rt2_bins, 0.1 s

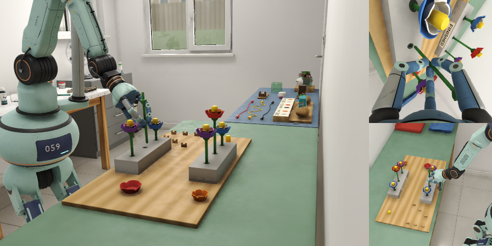R 474 104 139, 72 7 -69, 69 4 73, 7, tips 0 -13 145, 10 5 146, -10 5 146. Base. Camera 1316 -598 406, -67 70 -25, 73 68 -3

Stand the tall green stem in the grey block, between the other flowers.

0 128 127 127 128 128 128 255 128 128 128 128 128 128 128 129 128 128 128 128
